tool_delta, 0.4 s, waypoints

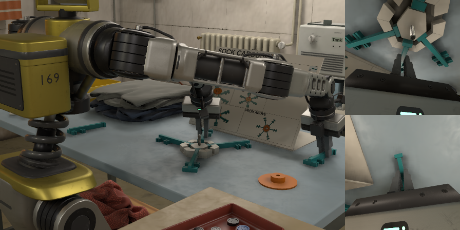R 436 448 1239, 21 95 21, 71 0 -70, 9. L 94 433 1364, 7 94 34, -98 0 21, 9. Base. Camera 1269, 0 26 96, 100 0 0

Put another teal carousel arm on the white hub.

R508495465502500494491 L505500512500500500491 B500500500
